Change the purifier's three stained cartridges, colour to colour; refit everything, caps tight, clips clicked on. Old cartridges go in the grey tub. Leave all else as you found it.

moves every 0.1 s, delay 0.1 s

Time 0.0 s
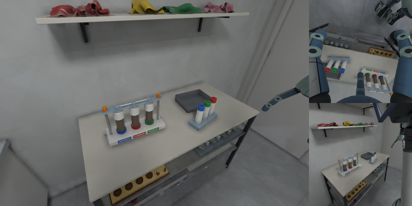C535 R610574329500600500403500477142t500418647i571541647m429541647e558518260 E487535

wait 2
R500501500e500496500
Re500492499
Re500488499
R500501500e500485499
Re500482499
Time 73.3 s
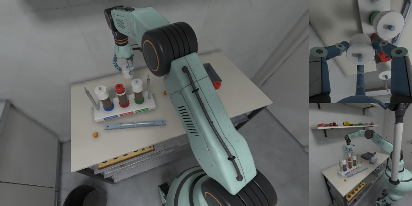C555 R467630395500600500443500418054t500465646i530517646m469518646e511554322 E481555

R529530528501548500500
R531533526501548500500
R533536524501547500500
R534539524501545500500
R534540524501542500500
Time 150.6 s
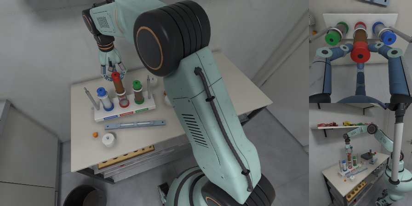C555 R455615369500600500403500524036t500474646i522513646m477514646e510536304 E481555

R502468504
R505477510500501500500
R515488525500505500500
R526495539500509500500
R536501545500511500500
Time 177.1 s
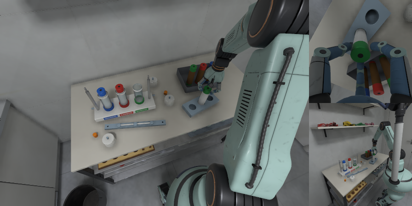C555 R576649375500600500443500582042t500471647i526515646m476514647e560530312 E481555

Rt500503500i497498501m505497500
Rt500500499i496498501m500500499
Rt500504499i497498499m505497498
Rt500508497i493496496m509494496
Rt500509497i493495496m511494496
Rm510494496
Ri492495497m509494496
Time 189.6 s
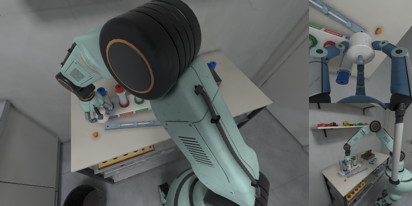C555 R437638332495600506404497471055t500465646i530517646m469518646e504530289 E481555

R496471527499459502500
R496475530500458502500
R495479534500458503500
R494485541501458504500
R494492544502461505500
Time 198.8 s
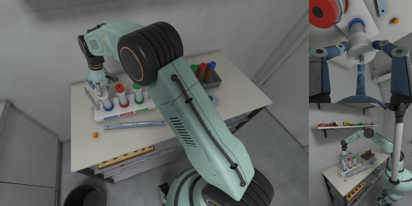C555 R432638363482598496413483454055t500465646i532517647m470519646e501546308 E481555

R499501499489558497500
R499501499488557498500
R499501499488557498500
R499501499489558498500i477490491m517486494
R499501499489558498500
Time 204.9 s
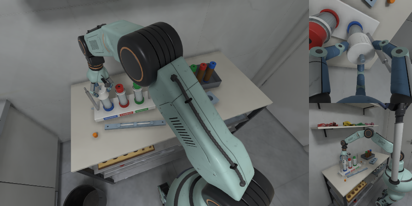C555 R432639363483598496402483503055t500465646i532517647m470518646e500546308 E481555

R500501499489555498500
R499500499489554498500
R499500499489555498500
R499500499489555498500m517489494
R499499499489554499500
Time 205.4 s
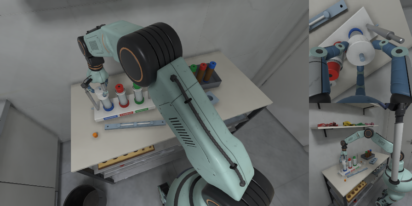C555 R432639363484599496454496588055t500465646i532516647m470517645e500547308 E481555

R499500499489554499500
R499500500489555499500i477491491m517490495
R499500500489555499500
R499500500490554499500
R500501500490555499500
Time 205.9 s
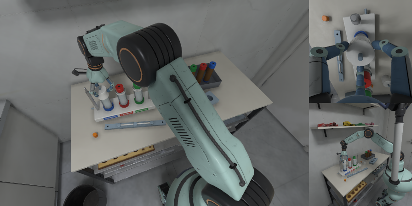C555 R432639363484599496552512584055t500465646i531516646m469517644e500547308 E481555

R500501500490555499500
R500501500489555499500
R500502500490553499500i476496493m516484495
R501502500492544499500i475500493m514480494
R501501498493533499500t500516495i474508494m510473494
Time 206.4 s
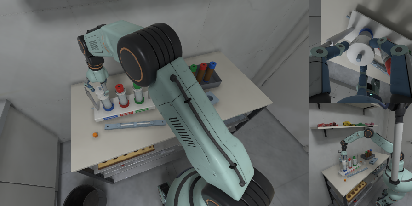C555 R432639363483598496599517500054t500465646i532507645m475528645e500547308 E481555

R500501497496518500500i475508494m506469494
R499501497498507500500t500518494i477508494m505467494
Ri476510494
hold
Rt500513496i482505496m505475496
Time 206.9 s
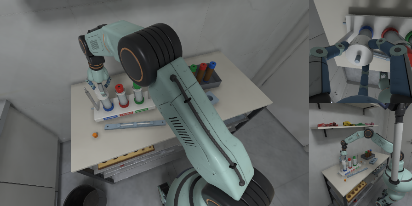C555 R432639363483598495597516479053t500464646i530509645m478529645e500547308 E481555

Rt500505499i495501499m503494499
Rt500499500i501500500m499500500
Rt500497500i502502500m497501500
Rt500495500i502503500m494501500
Rt500493500i504510501m491501501
Rt500496500i504511502m489495502
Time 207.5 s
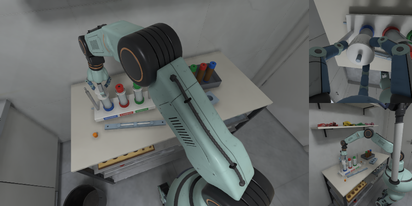C555 R432639363483598495596516477062t500460646i536509645m475531645e500547308 E481555

Ri504512502m492494502
Ri500507501m494493501
Ri498503500m497495500
Ri498500500m498497500
hold
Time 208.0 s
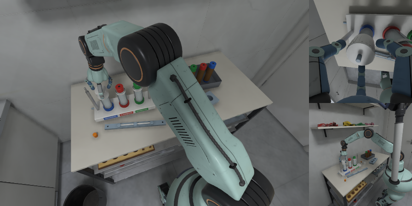C555 R432639363483598495596516477070t500457646i538522647m464523647e500547308 E481555

Rm499499500
R500498500
R500487500
R501476500501499500500
R509474499501494500500
R520478499501486500500
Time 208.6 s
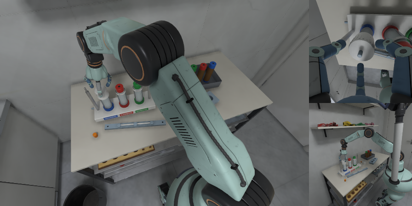C555 R433632363483598495596516479070t500457646i537522647m463521647e503543307 E481555

R536483498503475500500
R550489496504465501500
R557493495504460501500
R558498494504458501500
R558502495504456501500
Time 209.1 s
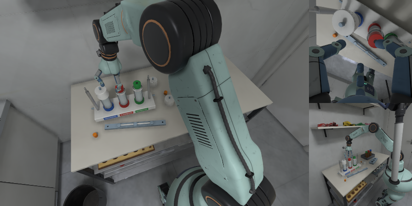C555 R457626361484598492591517537070t500457646i537522647m463521647e517530302 E481555

R557506496504455501500
R556511498504454502500
R554515501503454502500
R553519505503454502500
R551523509503454503500
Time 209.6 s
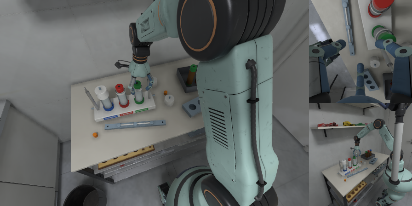C555 R488631360488599488531515594070t500457646i537522647m463521647e529525302 E481555

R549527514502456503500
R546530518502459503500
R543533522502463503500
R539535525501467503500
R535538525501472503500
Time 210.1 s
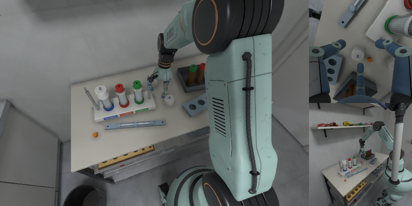C555 R514647370492598484455510589070t500457646i537522647m463521647e536534315 E481555

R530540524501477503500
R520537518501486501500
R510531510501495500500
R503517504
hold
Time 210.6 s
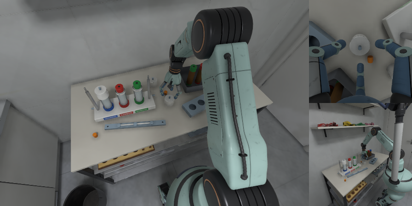C555 R525666379493598482432508573070t500457646i537522647m463521647e539547327 E481555

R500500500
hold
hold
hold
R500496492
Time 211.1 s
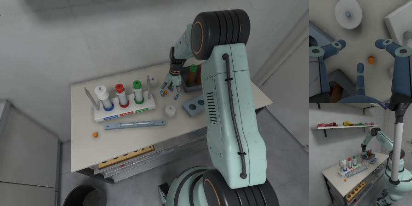C555 R525667380493598483432508573070t500457646i537522647m463521647e539547327 E481555

R500493482500499500500
R500495469500498500500
R500500460500498500500
R501503465
R501505475500499500500
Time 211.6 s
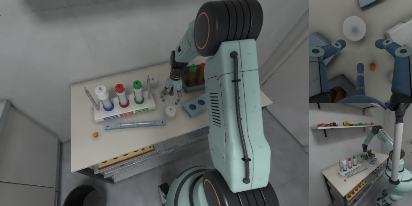C555 R526665365493598483430507571070t500457646i537522647m463521647e539537319 E481555

R500504487
hold
hold
hold
R500509496
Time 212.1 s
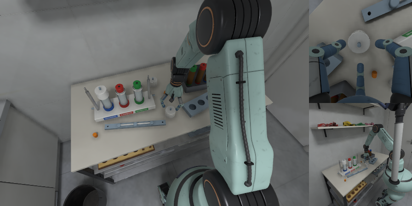C555 R526667360494598483430507571070t500457646i537522647m463521647e539536318 E481555

R500517492
R500519493
R500518497
R500517499
R500514500
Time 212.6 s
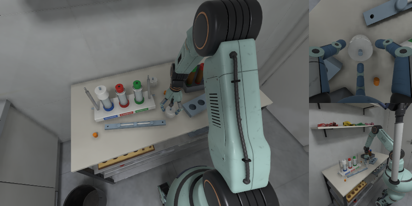C555 R526675358494598483430508571070t500457646i537522647m463521647e538541322 E481555

R500508500
hold
hold
Rt500505500i496498500m504498500
hold
Rt500505500i496497500m504498500
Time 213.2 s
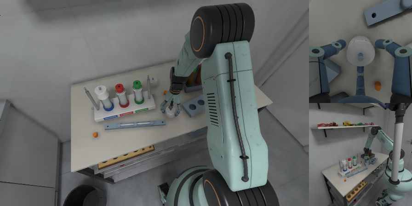C555 R526678358494598483430507571066t500459646i536521647m464521647e537543323 E481555

Rt500505500i496497500m504497500
Rt500505500i496497500m504497500
Rt500502500i499500500m504497500
Rt500503499i496498499m504498499
Rt500508498i489494497m510494497
Rt500513496i482490494m516491494
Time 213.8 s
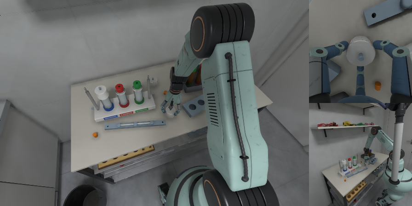C555 R526678358494598483430507571058t500464647i533519647m468518647e537543323 E481555

Rt500514496i482490494m517490494
Ri483490494
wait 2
R499491500
R497480501500498500500
R491467502502488501500
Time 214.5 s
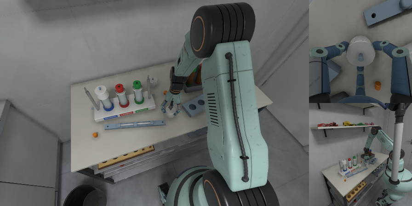C555 R526676358494598483429507570055t500465646i531518646m469518646e538540321 E481555

R483458503503477501500
R475453503504468501500
R471453502505462501500
R470457501504460501500i484489494m516491494
R471459501503459501500
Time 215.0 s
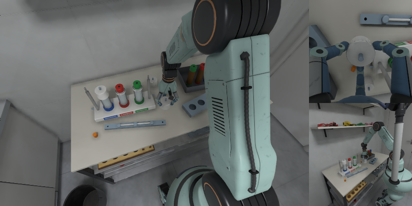C555 R514652359499599489403502524055t500465646i531518646m469518646e533527307 E481555

R472462502503458500500
R473464502503458499500
R472467505502458498500
R472471508501459498500
R472476511501459497500
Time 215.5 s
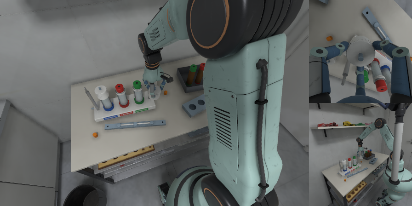C555 R499632361507600497416504447055t500465646i532518646m469518646e528523298 E481555

R471480515500459496500
R468486522499459496500
R466493527499461496500
R471501525499471496500
R479508520500482498500
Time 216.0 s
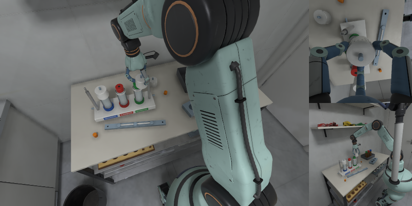C555 R482624372515599504475507403055t500465646i532518646m469518646e518531304 E481555

R489507512500492500500
R498502504500498500500
R501500500
R501500499501500500500
hold
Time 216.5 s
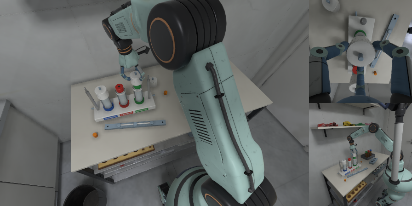C555 R477626376515599505487507401055t500465646i532518646m469518646e515534306 E481555

R500500500
R500501500
R500507500499500500500
R499513499499501499500
R499517500
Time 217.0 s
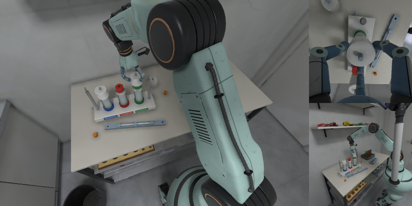C555 R477629376516599505486507401055t500465646i532518646m469518646e515535307 E481555

R500518500
R501515500
R500512500
R500511500
R500509500
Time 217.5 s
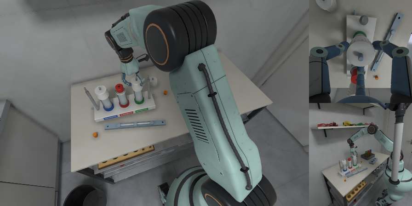C555 R477637376516599505486507401055t500465646i532518646m469518646e513538309 E481555

R500505500
hold
hold
R500501500502513500500t500516495i481487493m519489493
R500501500505528500500
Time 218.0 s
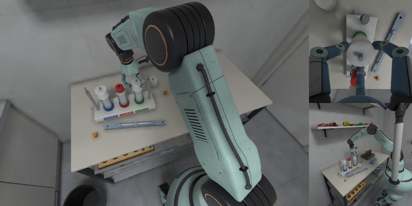C555 R477638376517598505478509403055t500465646i532518646m470518646e513538310 E481555

R500501500507540501500t500517495
R500501500509548502500
R500500500510551502500t500517494i480488493
R500500500510552502500m518488493
R500500500510553503500
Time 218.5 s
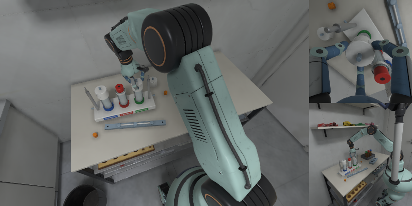C555 R477639376518598504411518457055t500464647i531516645m470517646e512539310 E481555

R500500500511553503500
R500499500512552502500i482490495m519489493
R500499500512552501500
R500499500511552501500
R500500500511552502500
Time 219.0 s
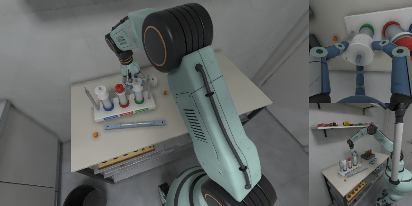C555 R477638376517598505417512554055t500464646i531516645m469517647e513539310 E481555

R500500500511553502500
R500500500511553501500m521489491
R500501500511552501500
R500501500511552502500
R500501501511552502500
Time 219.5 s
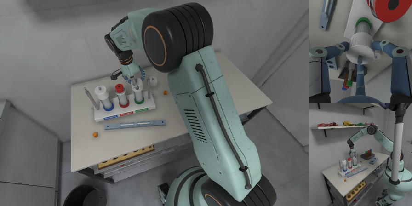C555 R477638376517598505501495600055t500466645i532517646m469518647e513538310 E481555

R499501501511553502500t500515496i480488493m521486491
R499501501511552502500
R500501501511553502500
R500500501511552501500
R500500501510549501500t500514496i478490492
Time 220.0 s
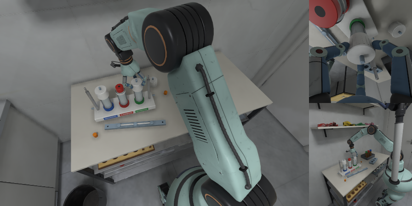C555 R477638376517598505585483551054t500467645i532516647m469519647e513539310 E481555

R501501501507530500500
R501501500503510499500
R501501500502502499500
hold
Ri477491492m520485491
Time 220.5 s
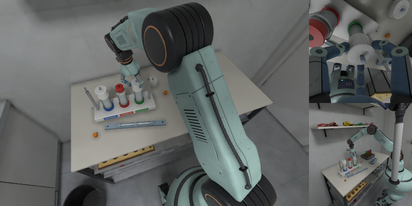C555 R477638376517598505595482524054t500467645i532516647m469518647e513538309 E481555

R501501500500499499500t500511497i482494494m515489494
Rt500504499i494498498m505496498
R501501500500498499500t500499500i501500500m499501500
R501501500500496499500t500497500i503501500m498502500
R501501500499493499500t500495500i504502500m496503500
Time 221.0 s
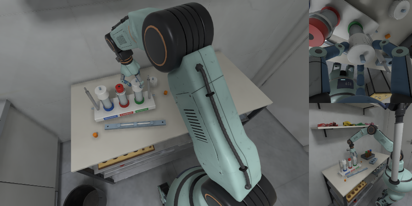C555 R477638376517598505595483527058t500464645i534517647m467519647e513539310 E481555

R500501500497484498500t500493501i505504500m494503500
R500500500495472498500t500492501m496502500
R500500500493458498500t500496501i502502499
R500500500491448498500i500501500
R500500500490443497500
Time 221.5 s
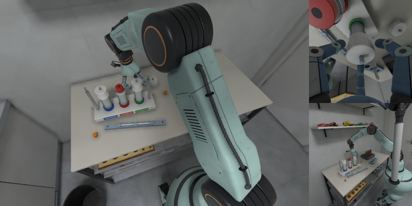C555 R477639376517598505559486579071t500457646i538521647m463522647e512539310 E481555

R500500500490442497500
R500500500490443497500
R500500500489443497500
R500500500489443497500
R500500501490443497500
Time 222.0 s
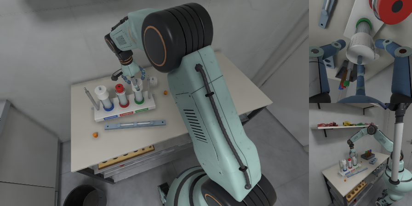C555 R477639376517598505456503590070t500457646i538521647m463522647e512539310 E481555

R500500500490442497500
R500500500490443497500
R500500500489442497500
R500500500489442497500
R500500500490443497500
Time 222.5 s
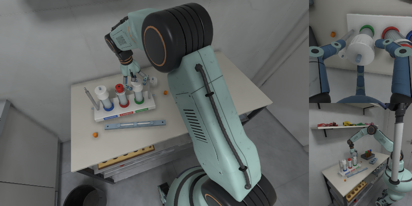C555 R477639376517598505402517500070t500457646i538521647m463522647e512539310 E481555

R500500500490443497500
R500500500490444497500
R500500500490442497500
R500500500490443497500
R500500500490447497500
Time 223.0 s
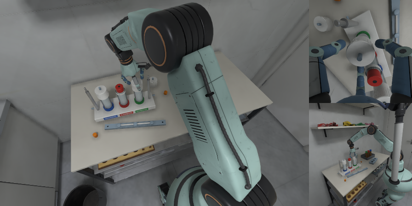C555 R477639376518598505457512410070t500457646i538521647m463522647e512539310 E481555

R499500500494467498500
hold
R500500500500498500500
hold
hold
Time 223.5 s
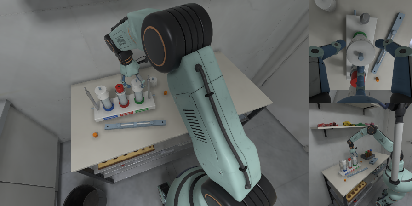C555 R477639376518598505486508401070t500457646i538521647m463522647e512539310 E481555

R500500500500501500500t500504501i495498500m504497500
R500500500500502500500
R500500500500503500500t500505500i495497499m504497500
R500500500501503500500t500505500i495497500m504497500
R500500500501503500500t500506500i495497500m504498500
R500500500501506501500t500505500i499500500m505498500
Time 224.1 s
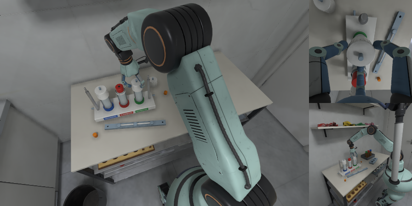C555 R477639376518598505482509402059t500463647i533519647m467519647e512539310 E481555

R500500500503516501500t500503499i495497498m505497499
R500500500505528501500t500510497i486493495m512492496
R500500499507542502500t500516495i478488492m519488492
R500500500509552503500t500517494i478488492m521487492
R500500500511556503500m520488492
